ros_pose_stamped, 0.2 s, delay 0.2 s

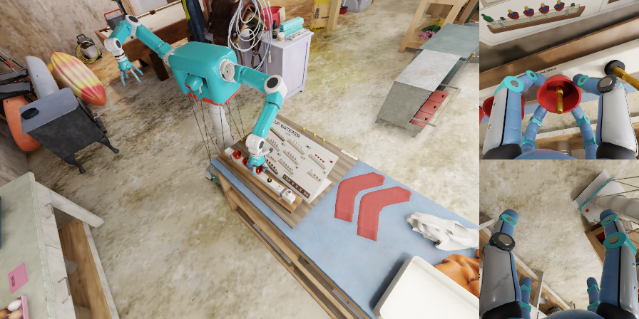R 310 -374 1236, 1 1 -100, 1 100 1, 126, tips 0 -73 123, 72 0 123, 0 72 123, -72 0 123. L 362 617 938, 1 -1 -100, -26 97 -1, 53, tips 0 33 123, 33 0 123, 0 -33 123, -33 0 123. Base. Camera 880 1008 1849, -45 -44 -78, -57 81 -14
right_pose: {position: {x: 0.3099, y: -0.3743, z: 1.2364}, orientation: {x: 0.007, y: 1.000, z: 0.006, w: 0.006}}
right_gripper: {position: 0.1261}
right_thumb: {thumb_x: 0.0000, thumb_y: -0.0726, thumb_z: 0.1232}
right_index: {index_x: 0.0724, index_y: 0.0000, index_z: 0.1233}
right_middle: {middle_x: 0.0000, middle_y: 0.0724, middle_z: 0.1233}
right_ring: {ring_x: -0.0725, ring_y: 0.0000, ring_z: 0.1232}
left_pose: {position: {x: 0.3617, y: 0.6170, z: 0.9384}, orientation: {x: -0.129, y: 0.992, z: -0.003, w: 0.005}}
left_gripper: {position: 0.0530}
left_thumb: {thumb_x: 0.0000, thumb_y: 0.0330, thumb_z: 0.1228}
left_index: {index_x: 0.0331, index_y: 0.0000, index_z: 0.1231}
left_middle: {middle_x: 0.0000, middle_y: -0.0334, middle_z: 0.1230}
left_ring: {ring_x: -0.0333, ring_y: 0.0000, ring_z: 0.1230}
base: {forward: 0.0000, left: 0.0000, turn_left: 0.000}

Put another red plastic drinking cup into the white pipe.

right_thumb: {thumb_x: 0.0000, thumb_y: -0.0725, thumb_z: 0.1232}
right_index: {index_x: 0.0723, index_y: 0.0000, index_z: 0.1233}
right_middle: {middle_x: 0.0000, middle_y: 0.0723, middle_z: 0.1233}
right_ring: {ring_x: -0.0723, ring_y: 0.0000, ring_z: 0.1233}
left_pose: {position: {x: 0.3611, y: 0.6170, z: 0.9786}, orientation: {x: -0.129, y: 0.992, z: -0.003, w: 0.005}}
left_gripper: {position: 0.0664}
left_thumb: {thumb_x: 0.0000, thumb_y: 0.0402, thumb_z: 0.1229}
left_index: {index_x: 0.0401, index_y: 0.0000, index_z: 0.1231}
left_middle: {middle_x: 0.0000, middle_y: -0.0404, middle_z: 0.1231}
left_ring: {ring_x: -0.0403, ring_y: 0.0000, ring_z: 0.1230}
